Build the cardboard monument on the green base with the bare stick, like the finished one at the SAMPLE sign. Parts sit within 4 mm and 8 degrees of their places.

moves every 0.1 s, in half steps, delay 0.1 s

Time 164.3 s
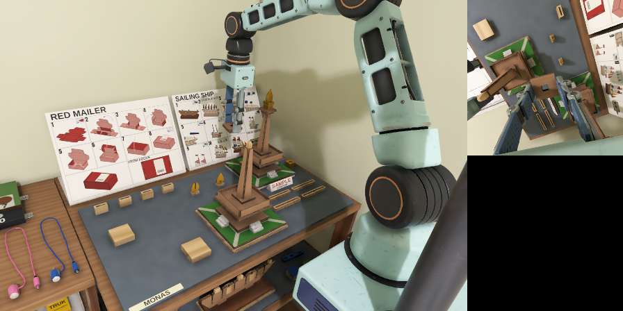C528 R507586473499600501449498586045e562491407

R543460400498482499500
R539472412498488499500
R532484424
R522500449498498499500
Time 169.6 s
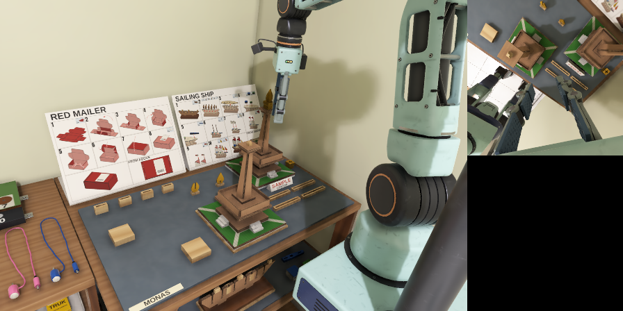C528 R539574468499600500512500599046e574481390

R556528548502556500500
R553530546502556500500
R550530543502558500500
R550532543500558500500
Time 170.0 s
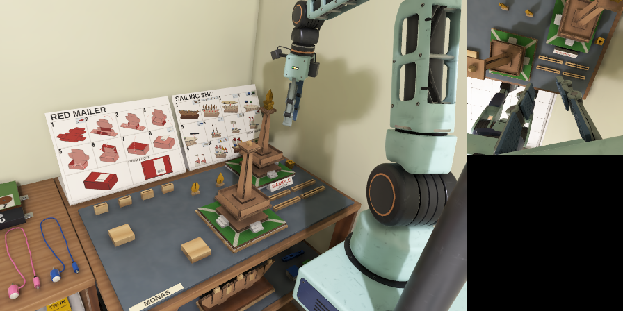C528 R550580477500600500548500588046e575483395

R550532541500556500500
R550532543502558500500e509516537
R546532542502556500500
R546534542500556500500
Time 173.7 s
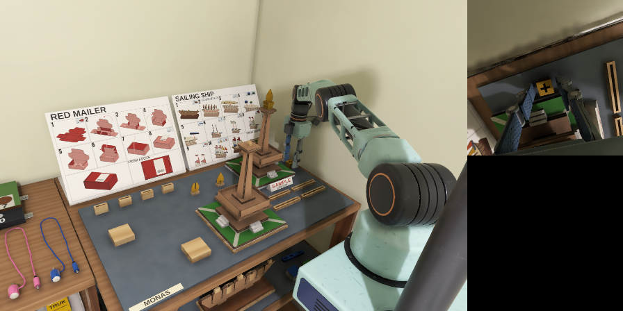C528 R570651537501600500554500416046e571558452

hold
hold
hold
R500498500
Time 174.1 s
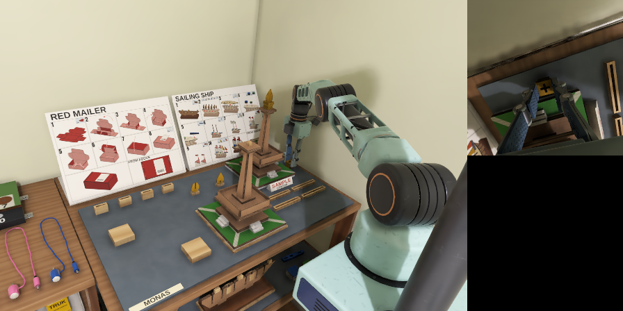C528 R570651537501600500554500416027e571558452

R500492500
R501482498500500500496
R509462487
R518442475
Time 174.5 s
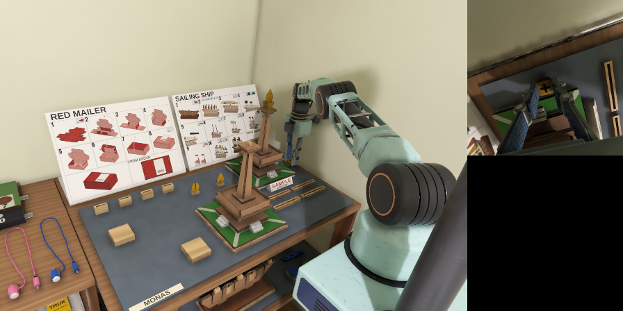C528 R570647536501600500554500416027e570553451

R531430459
R537426443498498500500
R523424430
R503424421498498499500
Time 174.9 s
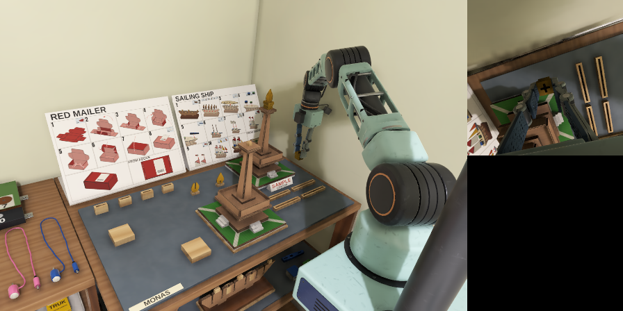C528 R576631525500600501554501416027e571527443

R477428417
R458430416498498499500
R447432414
R441434416498498499500
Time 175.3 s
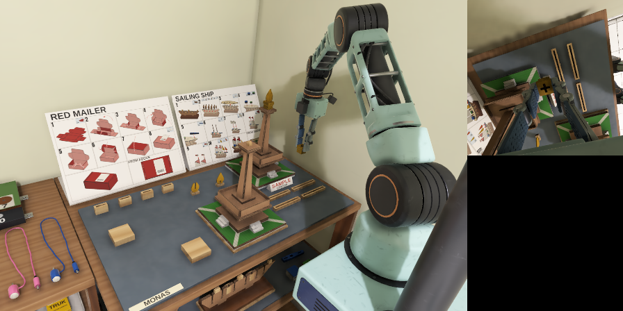C528 R569616507501600502556501417027e566506427

R436436417
R432438418496498501500
R430440421496498501500
R430440421498498500500
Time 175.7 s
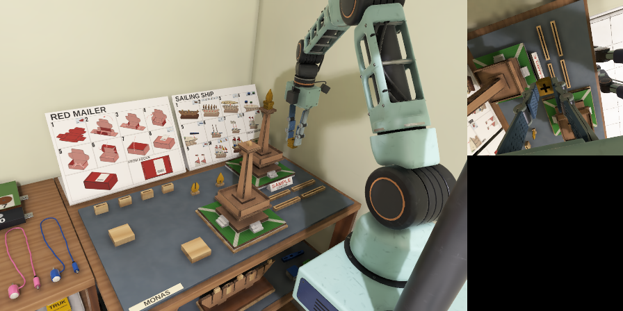C528 R555602490501600501557501418027e562492410

R428442421498498500500
R426442422498498499500
R427444424498498499500
R426446420498498500500
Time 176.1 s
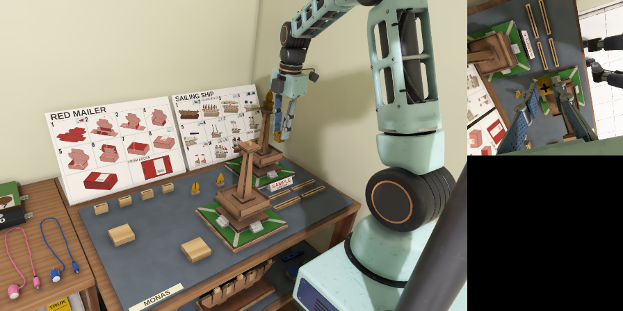C528 R538589473501600501558500419027e562484393

R428448419
R429452423498498500500
R435462430
R443476440
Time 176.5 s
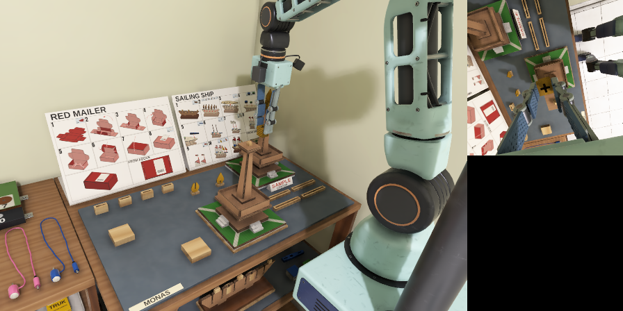C528 R523578456501600501559501419027e564480382

R463494460
R478506477
R489508488
hold
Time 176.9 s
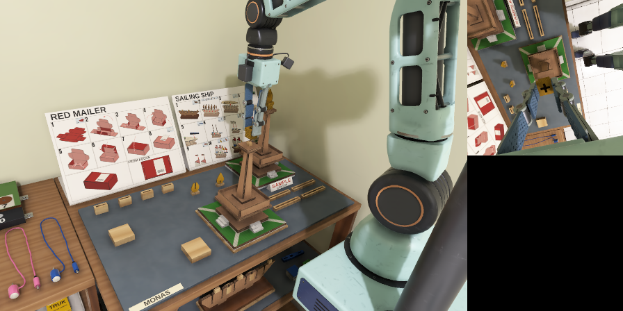C528 R517578450501600501559500419027e564480380

hold
R500500500
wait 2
R500502500
R500506500
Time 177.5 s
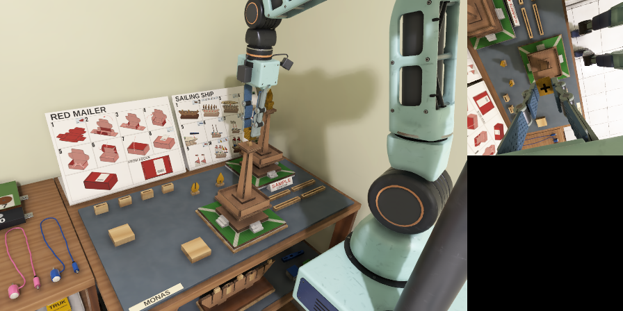C528 R517579450501600501559500419027e564480380

R500510500
R500510500
R500510500
R500508500
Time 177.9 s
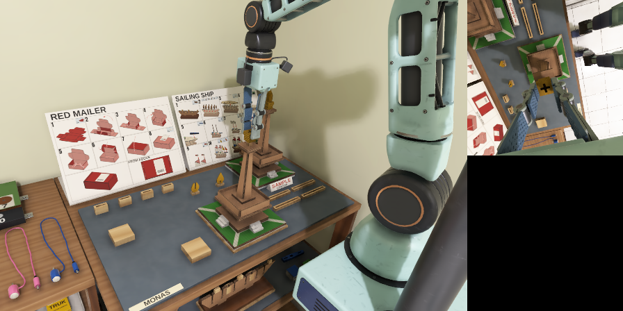C528 R517581450501600501559500419027e564480380

R500510500
R500510500
R500510500
R500508500
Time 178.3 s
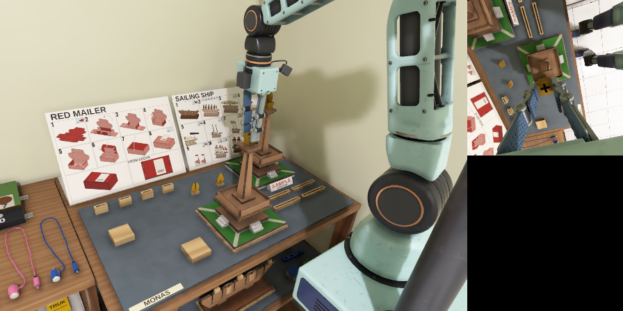C528 R517583450501600501559500419027e563480381

R500506500
R500504500
hold
hold
